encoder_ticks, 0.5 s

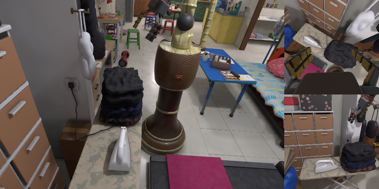R joints 23 -7 26 100 -35 44 54, 510 -319 1349, 16 -50 -85, -83 -54 16, 132. Torso joints 401. Camera 1399 -308 1585, -82 2 -57, -3 100 7
2307,1972,2341,3188,1655,2552,2657,132,401

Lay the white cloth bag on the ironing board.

2396,1954,2410,3169,1458,2525,2950,132,401
